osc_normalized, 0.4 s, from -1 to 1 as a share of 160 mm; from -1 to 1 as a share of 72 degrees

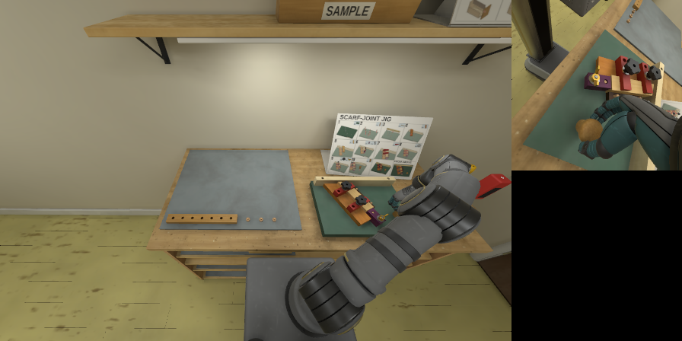R 347 -420 952, -15 -47 -87, 25 83 -50, 35, tips 12 14 105, 20 62 105, 6 61 105. Base. Head 0 49. Camera 18 157 1544, 66 0 -75, 0 -100 0

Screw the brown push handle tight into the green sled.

[0.010, -0.026, -0.004, 0.001, -0.005, -0.691, 0.55, 0.005, 0.051, -0.019, -0.003, -0.035, -0.010, 0.000, -0.031, -0.012, 0.000, 0.000, 0.000, 0.000, 0.000]
